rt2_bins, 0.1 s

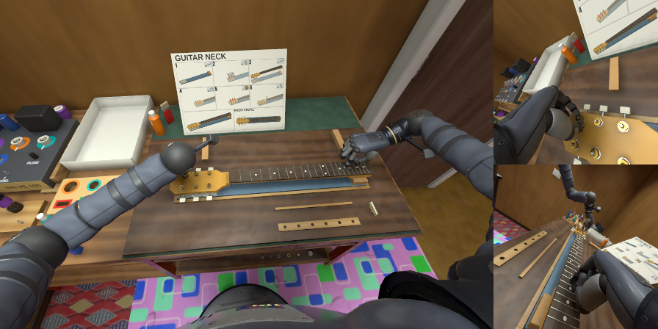R 469 -397 930, -7 34 -94, 9 94 33, 0, tips 21 44 80, 17 51 125, 6 43 75, -10 40 66, -22 39 60. L 529 135 923, 0 0 -100, -85 -53 0, 3, tips 15 -33 124, 16 -59 125, 6 -44 74, -10 -40 66, -21 -39 59. Base. Head -9 54. Camera 122 -12 1493, 58 -9 -81, -16 -99 0

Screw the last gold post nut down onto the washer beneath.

0 128 128 128 128 128 128 254 128 128 128 128 128 128 128 128 128 128 128 128 128 128 128 129 128 128 127 129 100 255 128 125 127 128 131 128 128 128 128 128 128 128 128 128 128 128 128 128 128 128
